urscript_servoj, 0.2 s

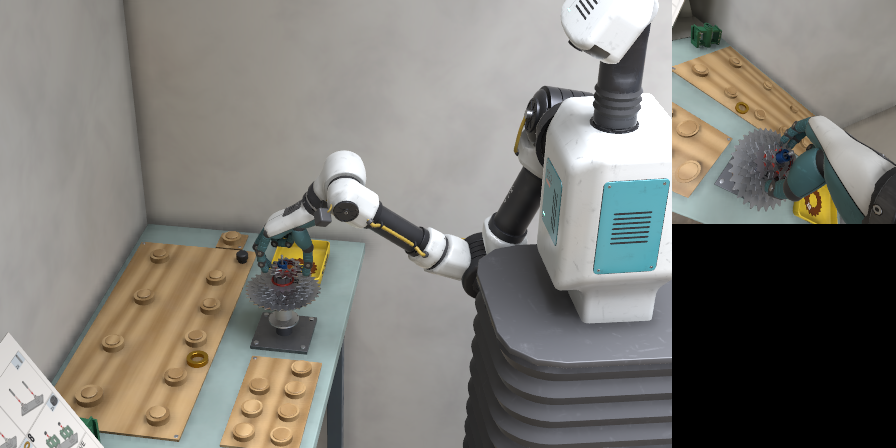R joints 12 9 117 -1 -92 15, 470 -294 153, 1 -1 -100, 97 -25 1, 60, tips 17 9 125, 21 84 125, 4 83 126, -10 40 66, -22 39 59. Torso joints 366. Base. Camera 495 1291 1208, -6 -85 -52, -100 7 0
servoj([0.2157, 0.1635, 2.0450, -0.0128, -1.6028, 0.2615])
rq_move(95)
set_thumb([0.017, 0.009, 0.125])
set_index([0.021, 0.084, 0.125])
set_middle([0.004, 0.083, 0.126])
set_ring([-0.010, 0.040, 0.066])
set_little([-0.022, 0.039, 0.059])
set_torso([0.366])
set_base([0.000, 0.000, 0.0000])

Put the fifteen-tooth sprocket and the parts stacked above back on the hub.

servoj([0.2166, 0.1859, 2.0403, 0.0072, -1.5985, 0.2715])
rq_move(135)
set_thumb([0.016, 0.018, 0.125])
set_index([0.021, 0.082, 0.125])
set_middle([0.004, 0.077, 0.126])
set_little([-0.021, 0.039, 0.060])
set_base([0.000, 0.000, 0.0001])
